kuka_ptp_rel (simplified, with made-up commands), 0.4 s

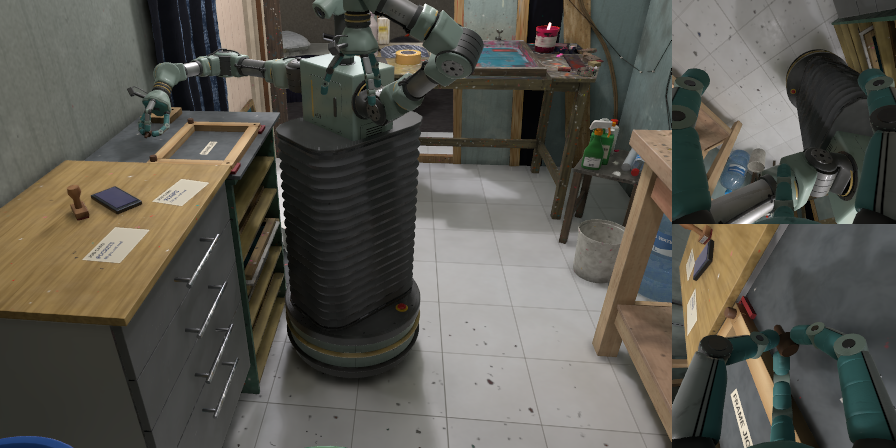R joints 85 78 -80 100 -79 50 -52, 561 -359 976, 61 56 -56, -31 -48 -82, 16, tips 0 -14 144, 16 6 145, -16 6 145. L joints 170 58 -122 104 -117 164 -76, 274 357 1211, 0 0 -100, 68 -74 0, 142, tips 0 82 147, 71 -41 147, -71 -41 147. Torso joints 264. Base. Camera 1113 1346 1599, -53 -68 -51, -78 62 -2

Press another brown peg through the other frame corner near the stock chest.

R: PTP_REL {A1 10.68, A2 -8.97, A3 -3.81, A4 14.95, A5 -29.15, A6 18.48, A7 8.85}
R: GRIP(1.5)
L: PTP_REL {A1 -0.07, A2 -0.03, A3 0.06, A4 -0.02, A5 0.02, A6 -0.02, A7 0.04}
